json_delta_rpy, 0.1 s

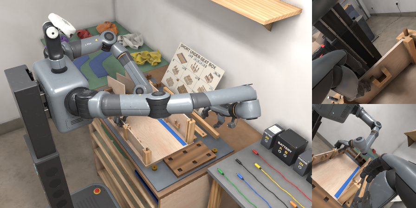R 545 -447 301, -4 31 -95, -17 93 31, 46, tips 17 16 123, 26 78 125, 6 78 125, -13 40 66. L 301 -36 93, -6 3 -100, 98 -16 -7, 0, tips 17 -38 123, 24 -56 125, 6 -53 124, -13 -50 121. Base. Camera -204 -1165 1196, 42 66 -62, 84 -54 1

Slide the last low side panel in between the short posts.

{"left": {"thumb": {"thumb_x": -1.5, "thumb_y": 11.6, "thumb_z": 4.5}, "index": {"index_x": 0.5, "index_y": -8.5, "index_z": 3.5}, "middle": {"middle_x": 0.0, "middle_y": -3.5, "middle_z": 1.5}, "ring": {"ring_x": 0.0, "ring_y": -2.1, "ring_z": 0.5}}}
